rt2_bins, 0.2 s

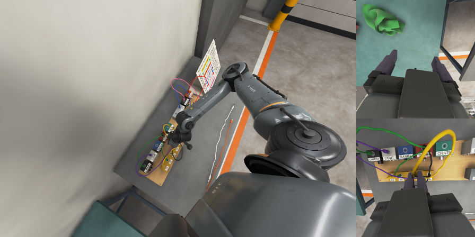R 340 -111 212, 28 21 -94, 38 -92 -9, 13. L 167 627 222, 0 0 -100, 0 -100 0, 94. Base. Head -45 68. Camera 200 -40 976, 26 -26 -93, -71 -71 0

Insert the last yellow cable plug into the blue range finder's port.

0 145 153 121 129 115 104 255 128 128 128 128 128 128 0 128 128 128 128 128
